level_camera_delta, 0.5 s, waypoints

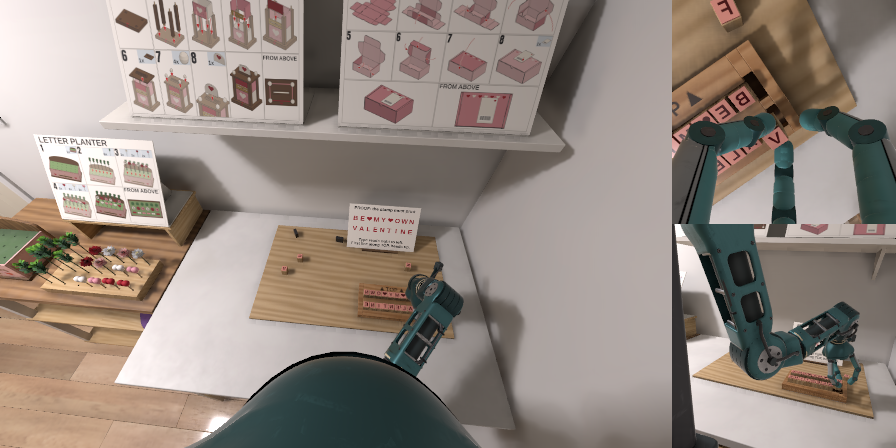R 272 768 309, 26 96 4, 37 -7 -93, 25, tips 0 -18 152, 22 13 152, -17 10 153. Base. Camera 844, 0 76 64, 100 0 0

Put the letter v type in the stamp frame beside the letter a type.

R500502500500500500485t500505498i500500500m506496497 B500500500
